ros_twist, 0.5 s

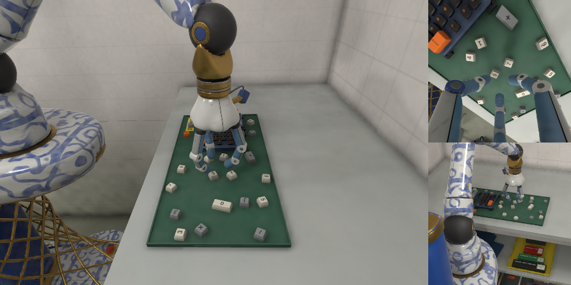R 536 -81 60, -1 0 -100, 34 -94 0, 37, tips 0 -27 147, 23 13 146, -23 13 147. Base. Camera 554 -497 372, -4 84 -54, 100 3 -3

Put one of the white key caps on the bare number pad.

twist: {linear: {x: 0.038, y: -0.145, z: -0.030}, angular: {x: -0.01, y: -0.01, z: -0.21}}
gripper: {position: 0.037}
thumb: {thumb_x: 0.000, thumb_y: 0.000, thumb_z: 0.000}
index: {index_x: 0.000, index_y: 0.000, index_z: 0.000}
middle: {middle_x: 0.000, middle_y: 0.000, middle_z: 0.000}
cmd_vel: {linear: {x: 0.000, y: 0.000}, angular: {z: 0.000}}
